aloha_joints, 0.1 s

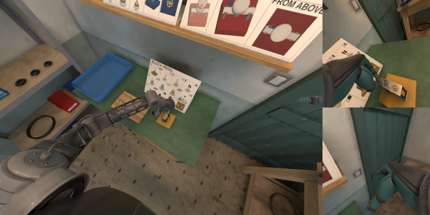R joints 113 61 -84 121 -115 98 -55, 539 -258 612, 49 29 -82, 50 -87 0, 96, tips 15 -12 123, 21 106 124, 4 106 125, -13 107 122. L joints 18 34 -35 101 42 -59 -7, 520 150 138, 0 1 -100, -75 66 0, 1, tips 15 -35 123, 16 -59 124, 7 -43 72, -10 -41 64. Torso joints 522. Base. Head 31 64. Camera 213 32 846, 38 22 -90, 51 -86 0
[0.322, 0.596, -0.608, 1.766, 0.738, -1.038, -0.121, 0.01, 0.015, -0.035, 0.123, 0.016, -0.059, 0.124, 0.007, -0.043, 0.072, -0.010, -0.041, 0.064, 1.977, 1.062, -1.460, 2.104, -2.014, 1.716, -0.968, 1.00, 0.015, -0.012, 0.123, 0.021, 0.106, 0.124, 0.004, 0.106, 0.125, -0.013, 0.107, 0.122, 0.522, 0.000, 0.000, 0.000, 0.533, 1.115]

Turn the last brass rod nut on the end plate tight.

[0.358, 0.614, -0.629, 1.731, 0.852, -1.031, -0.264, 0.00, 0.016, -0.044, 0.121, 0.018, -0.050, 0.122, 0.007, -0.043, 0.068, -0.010, -0.041, 0.060, 1.977, 1.061, -1.460, 2.103, -2.014, 1.716, -0.968, 1.00, 0.015, -0.012, 0.123, 0.021, 0.106, 0.124, 0.004, 0.106, 0.125, -0.013, 0.107, 0.122, 0.523, 0.000, 0.000, 0.000, 0.533, 1.115]
